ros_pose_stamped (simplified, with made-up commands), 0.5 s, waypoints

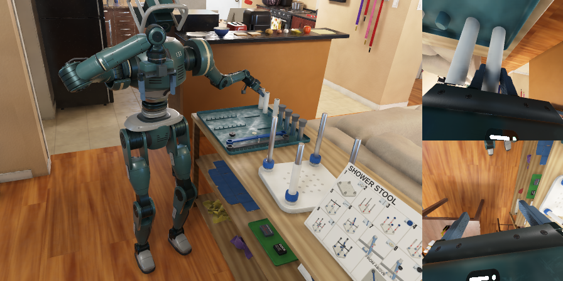R 377 -178 478, 0 0 -100, 0 100 0, 110. L -127 868 115, 18 68 -71, -97 26 0, 32. Base. Camera 1397 -696 909, -70 53 -48, 58 81 4
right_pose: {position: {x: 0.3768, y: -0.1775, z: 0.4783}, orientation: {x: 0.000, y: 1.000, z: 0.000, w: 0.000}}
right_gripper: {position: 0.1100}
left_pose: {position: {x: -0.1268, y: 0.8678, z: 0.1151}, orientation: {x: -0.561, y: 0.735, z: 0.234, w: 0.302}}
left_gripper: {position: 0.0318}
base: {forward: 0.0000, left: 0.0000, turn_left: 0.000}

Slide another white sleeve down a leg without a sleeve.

right_pose: {position: {x: 0.3768, y: -0.1778, z: 0.4782}, orientation: {x: 0.000, y: 1.000, z: 0.000, w: 0.000}}
left_pose: {position: {x: -0.1125, y: 0.8572, z: 0.2586}, orientation: {x: -0.499, y: 0.778, z: 0.210, w: 0.319}}
left_gripper: {position: 0.0002}
base: {forward: 0.0000, left: -0.0001, turn_left: 0.000}
